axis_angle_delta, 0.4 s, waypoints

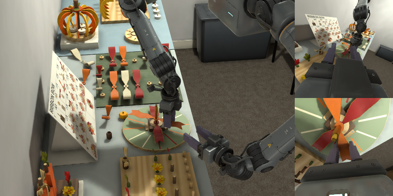R 291 8 53, -1 0 -100, -70 -72 0, 34. L 317 284 221, 33 -95 -1, -95 -33 -1, 49. Base. Camera 838 1339 1255, -26 -76 -60, -94 34 -2

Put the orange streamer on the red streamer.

right position: 0.0 0.0 -1.7; rotation: -0.23 -0.27 -0.93 0.3; gripper: 2.3
left position: 0.0 0.0 0.0; rotation: -0.36 0.11 -0.93 0.1
base: 0.0 0.0 0.0
